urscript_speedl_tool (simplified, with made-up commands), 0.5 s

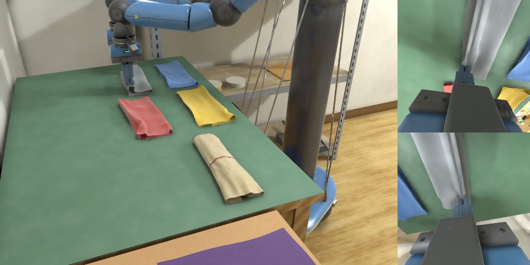R -291 469 1336, 0 100 0, -96 0 -29, 3. L -241 468 1152, 0 100 0, 95 0 30, 2. Base. Camera 1312, -1 50 86, 100 2 0

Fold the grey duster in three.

right: speedl(in_tool([0.001, 0.039, 0.036, 0.09, 0.00, 0.00]), a=5)
right: rq_move(240)
left: speedl(in_tool([0.001, -0.037, 0.037, -0.09, 0.00, 0.00]), a=5)
left: rq_move(255)
set_base([0.000, 0.000, 0.000])
